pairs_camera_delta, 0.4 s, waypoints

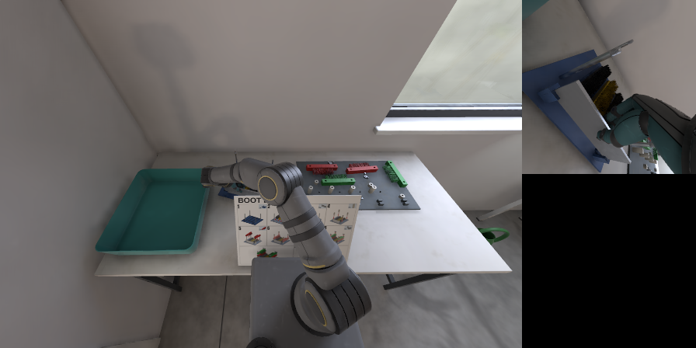R -91 71 809, 32 72 61, 38 -69 62, 1, tips 13 31 105, 21 43 106, 5 45 105. Base. Head 0 50. Camera 749, 0 -64 -77

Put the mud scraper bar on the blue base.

position x=-1 y=+12 z=+14 rotation rx=-0.1 ry=+0.0 rz=+0.0 grip=-1 thumb thumb_x=+1 thumb_y=+12 thumb_z=-4 index index_x=-3 index_y=-9 index_z=-3 middle middle_x=-1 middle_y=-5 middle_z=-2 | base forward=+0 left=+0 turn_left=+0.0
